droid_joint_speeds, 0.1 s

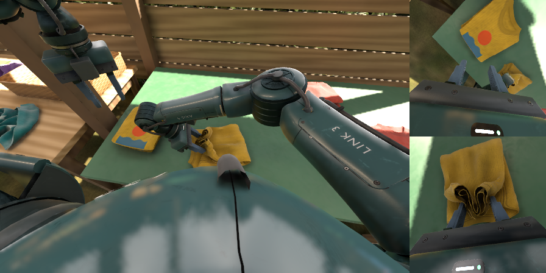R joints 87 -23 -111 70 -96 110 -14, 370 67 45, 19 -62 -77, -96 -29 0, 53. L joints 136 70 -120 120 -70 95 -93, 357 309 230, -1 0 -100, 64 -76 -1, 50. Torso joints 351. Base. Head 9 54. Camera 101 11 469, 58 9 -81, 15 -99 0

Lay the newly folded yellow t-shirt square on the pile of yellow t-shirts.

[0.10, 0.07, 0.23, 0.12, 0.00, 0.21, 0.00, 0.45, 0.15, -0.07, 0.10, -0.13, 0.19, 0.19, -0.03, 0.54, -0.091, 0.000, 0.000, 0.00, 0.00, 0.00]
